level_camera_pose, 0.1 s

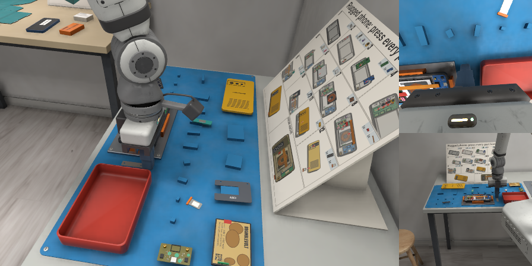R -80 395 381, 0 100 0, -13 0 -99, 0. Camera 407, 3 64 77, 100 -5 0
R480599345500600500487500401000

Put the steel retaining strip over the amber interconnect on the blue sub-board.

R479599346499600499487499401001
